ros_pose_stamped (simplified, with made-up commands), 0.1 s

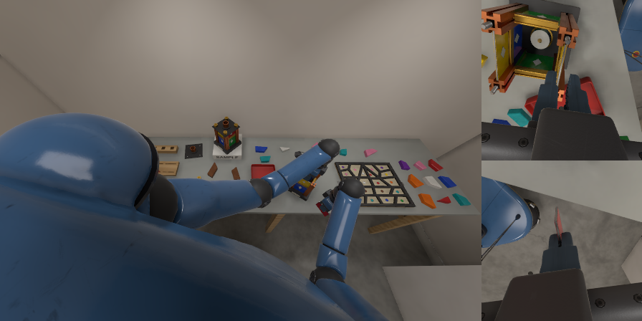R 496 -181 138, 0 0 -100, 84 -55 0, 2. L 583 -55 190, 0 1 -100, -100 9 0, 14. Base. Camera 92 36 891, 48 28 -83, 51 -86 0
right_pose: {position: {x: 0.4958, y: -0.1815, z: 0.1377}, orientation: {x: -0.880, y: -0.474, z: -0.001, w: 0.002}}
right_gripper: {position: 0.0019}
left_pose: {position: {x: 0.5829, y: -0.0545, z: 0.1895}, orientation: {x: -0.674, y: 0.738, z: 0.004, w: 0.003}}
left_gripper: {position: 0.0139}
base: {forward: 0.0000, left: 0.0000, turn_left: 0.000}

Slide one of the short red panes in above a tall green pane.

right_pose: {position: {x: 0.5100, y: -0.1756, z: 0.1483}, orientation: {x: -0.904, y: -0.428, z: -0.001, w: 0.002}}
right_gripper: {position: 0.0000}
left_pose: {position: {x: 0.5686, y: -0.0319, z: 0.2161}, orientation: {x: -0.665, y: 0.747, z: 0.004, w: 0.003}}
left_gripper: {position: 0.0169}
base: {forward: 0.0000, left: -0.0001, turn_left: 0.000}
